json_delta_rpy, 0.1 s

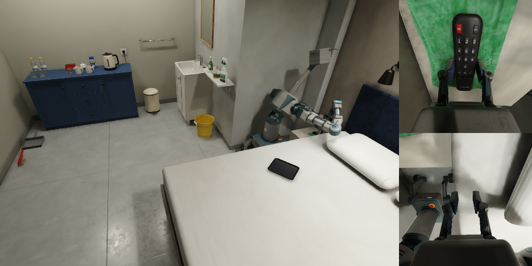R 419 -347 737, -1 -3 -100, 3 -100 3, 32. L 640 -97 364, 0 0 -100, -100 -7 0, 45. Base. Camera -1458 -1817 1956, 26 78 -57, 95 -31 0

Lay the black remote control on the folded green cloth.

{"left": {"position": {"x": 0.3, "y": -0.2, "z": -0.9}, "grip": 0.34}}
